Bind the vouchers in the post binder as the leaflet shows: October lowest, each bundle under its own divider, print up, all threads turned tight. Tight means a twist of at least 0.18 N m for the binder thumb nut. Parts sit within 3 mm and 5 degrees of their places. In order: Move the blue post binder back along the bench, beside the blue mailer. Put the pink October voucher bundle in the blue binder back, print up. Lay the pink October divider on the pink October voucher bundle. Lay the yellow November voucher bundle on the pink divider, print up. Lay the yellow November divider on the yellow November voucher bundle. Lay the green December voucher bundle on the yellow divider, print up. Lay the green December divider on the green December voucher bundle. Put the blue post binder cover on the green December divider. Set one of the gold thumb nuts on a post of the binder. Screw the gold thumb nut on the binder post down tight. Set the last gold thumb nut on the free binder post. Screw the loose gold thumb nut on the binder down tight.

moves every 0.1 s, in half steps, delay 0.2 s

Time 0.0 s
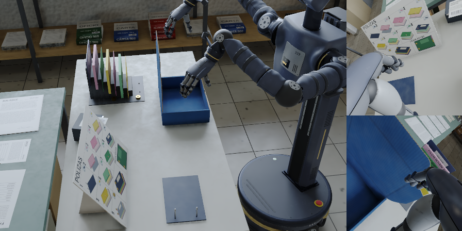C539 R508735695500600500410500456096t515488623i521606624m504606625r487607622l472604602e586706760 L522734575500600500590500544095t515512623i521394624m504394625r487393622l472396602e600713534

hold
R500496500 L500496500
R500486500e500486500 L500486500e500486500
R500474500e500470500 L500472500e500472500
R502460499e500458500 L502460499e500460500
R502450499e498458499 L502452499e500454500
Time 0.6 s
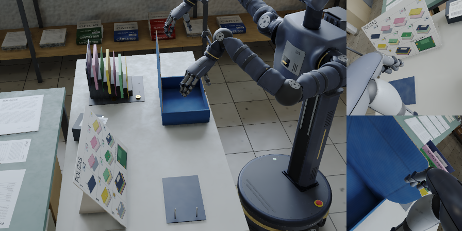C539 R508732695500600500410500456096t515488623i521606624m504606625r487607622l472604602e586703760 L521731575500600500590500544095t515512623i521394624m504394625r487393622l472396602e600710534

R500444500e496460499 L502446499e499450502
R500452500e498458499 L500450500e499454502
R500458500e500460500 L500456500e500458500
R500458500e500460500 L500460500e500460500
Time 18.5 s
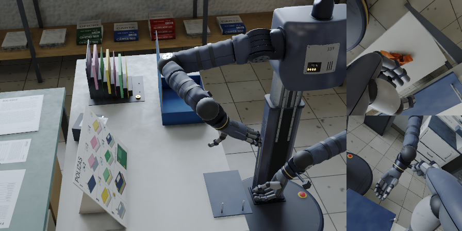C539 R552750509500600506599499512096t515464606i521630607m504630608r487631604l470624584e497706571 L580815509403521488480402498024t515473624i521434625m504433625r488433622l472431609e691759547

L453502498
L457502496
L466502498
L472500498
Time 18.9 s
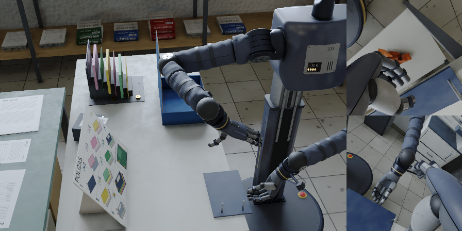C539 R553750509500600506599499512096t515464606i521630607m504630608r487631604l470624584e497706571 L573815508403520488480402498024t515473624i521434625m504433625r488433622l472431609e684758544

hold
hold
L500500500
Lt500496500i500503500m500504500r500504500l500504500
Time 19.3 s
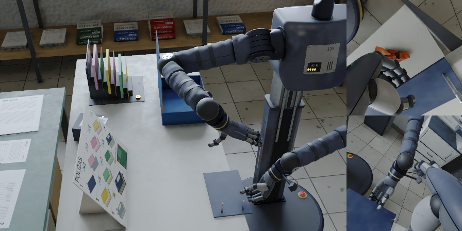C539 R552750509500600506599499512096t515464606i521630607m504630608r487631604l470624584e497706571 L567815508403521488480402498024t515473624i521434625m504433625r488433622l472431609e678757544

Lt500495500i500504500m500505500r500505500l500505500
Lt500495500i500504500m500505500r500505500l500505500
Lt500495500i500504500m500505500r500505500l500506500
Lt500496500i500504500m500505500r500505500l500506500
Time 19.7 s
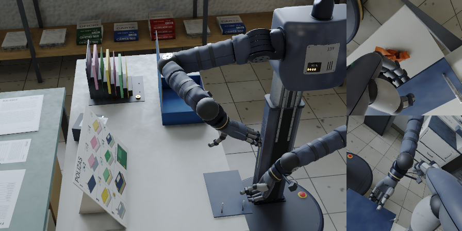C539 R552750509500600506599499512096t515464606i521630607m504630608r487631604l470624584e497706571 L567816508403521488479402498017t515469624i521437625m504437625r488437622l472435609e677757544

Lt500496500i500505500m500505500r500505500l500506500
Lt500495500i500505500m500506500r500505500l500506500
Lt500495500i500505500m500506500r500506500l501500500
Lt499495500i500505500m500506500r500506500
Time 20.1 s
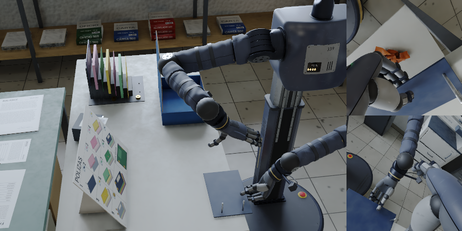C539 R552750509500600506599499512096t515464606i521630607m504630608r487631604l470624584e497706571 L567816508403521488479402498006t516464624i521442625m504443626r488443622l472442610e677757544

Lt499500500i500505500m500501499r500501499
Lt500492497i500503499m500503498r500503499l500501499
L500500500502502499500t502480492i499507496m500505497r501504498
Lt504470486i499513494m501509496
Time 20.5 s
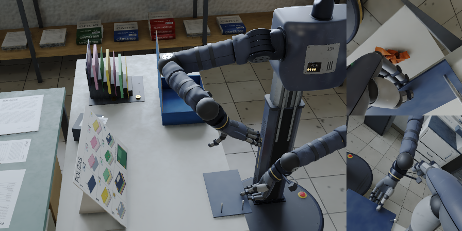C539 R552750509500600506599499512096t515464606i521630607m504630608r487631604l470624584e497706571 L567816508403521488479402498001t515463625i521447626m504446626r487446622l473441610e677757544

L502498499500500500500t504469485i499514493m501510495r501506497
Li499515493
Lt504471486
hold
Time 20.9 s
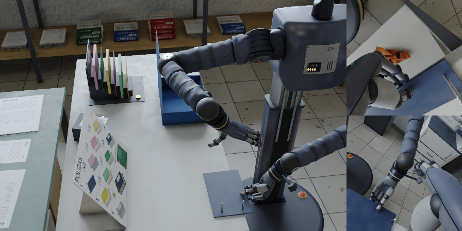C539 R552750509500600506599499512096t515464606i521630607m504630608r487631604l470624584e497706571 L567815508403521489479402498000t515460624i521447625m504447626r487446622l473443609e677757544

hold
R505486496 L501488502499500509500
R512472490 L501474502495500516500
R515466489 L500460500494500521500e527504500
R515466489 L498446499494500521500e527502498
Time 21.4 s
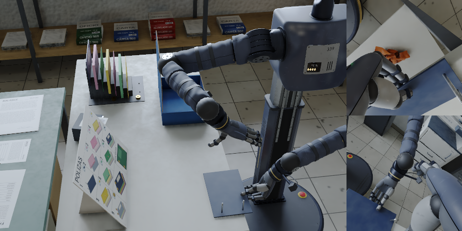C539 R553749509500600506599499512096t515464606i521630607m504630608r487631604l470624584e497704570 L567814508402517488483401499000t515460624i521447625m504447626r487446622l473443609e680758545

R514466490 L491432499495500516500e520500498
R514466490 L485420500495500510500t503470485r500502499e511500496
R512468492 L483414499494500506500e506496492
R512468490 L485416498493500504500
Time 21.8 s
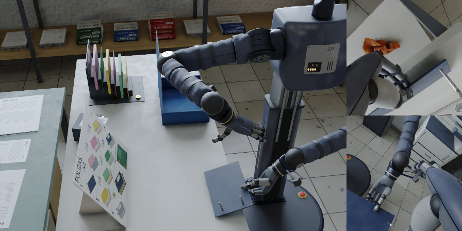C539 R556742507500600506599499512096t515464606i521630607m504630608r487631604l470624584e497701566 L566803507401505488495400503000t516461624i521447625m504448625r488449621l473443609e684758544

R514468490 L487426498495502506500
R514470490 L489444499
R509482495 L494470500499500502500
hold
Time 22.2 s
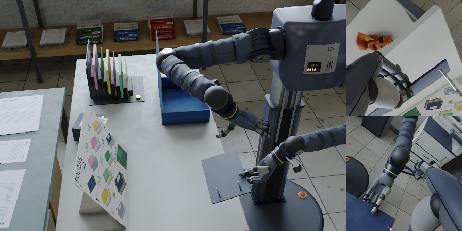C539 R558735505500600506599499512096t515464606i521630607m504630608r487631604l470624584e496696562 L563786507401501488498400508000t516461624i521447625m504448625r487449621l473443609e684757543

hold
hold
L502498501494500502500
L504496501488500502500
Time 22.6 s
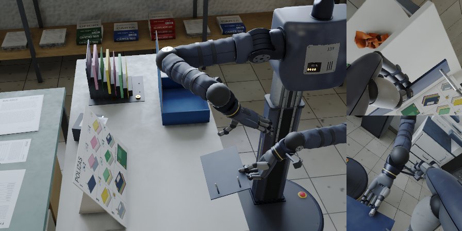C539 R559733504500600506599499512096t515464606i521630607m504630608r487631604l470624584e496694561 L562782507401501488498400508000t516461624i521447625m504448625r487449621l473443609e683757543

L504496501484500501500
L504496501481500500500t503469485m500508497r501500500
L505496503479500500500e507506508
L505496503479500500500
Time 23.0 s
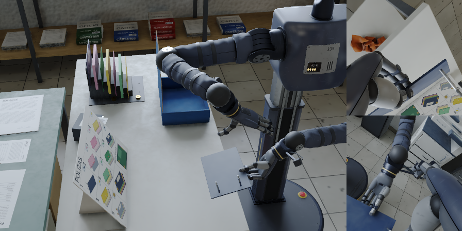C539 R559733504500600506599499512096t515464606i521630607m504630608r487631604l470624584e496694561 L563782507401500488498402518000t516461624i521447625m504448625r487449621l473443609e684758545

L504496501483500499500
L502498501489500499500
hold
L501498502499500502500
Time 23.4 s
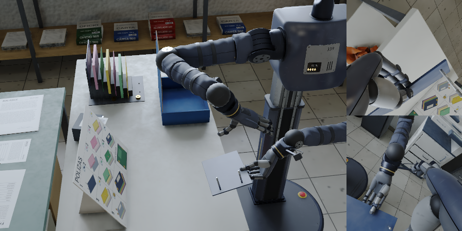C539 R559733504500600506599499512096t515464606i521630607m504630608r487631604l470624584e496694561 L563781507401500488497405531000t516461624i520447625m504448625r488449621l473443609e685759546

hold
L502500499
hold
L500502500506500505500
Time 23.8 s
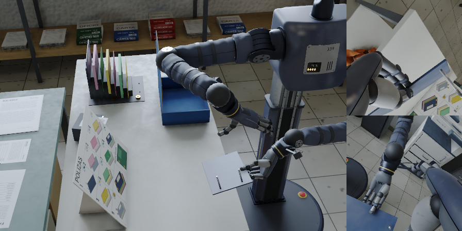C539 R559733504500600506599499512096t515464606i521630607m504630608r487631604l470624584e496694561 L563781507401499488497405532000t516461624i520447625m504448625r488449621l473443609e685759547

L500502500512500511500
L500504500518502518500
L500506500521502521500
L500506500521502521500t503469484m501508496r499500500e505502503
